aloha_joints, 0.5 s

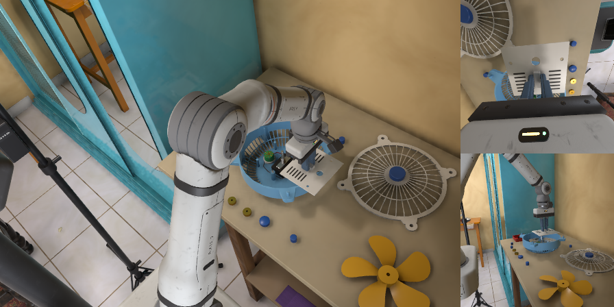R joints -10 23 110 0 46 100, 544 83 175, 1 0 -100, -100 0 -1, 13. Torso joints 521. Camera 20 -334 1095, 36 51 -78, 68 -72 -16
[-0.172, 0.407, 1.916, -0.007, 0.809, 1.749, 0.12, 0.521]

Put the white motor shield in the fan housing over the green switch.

[-0.375, 0.539, 1.712, 0.007, 0.885, 1.935, 0.00, 0.521]
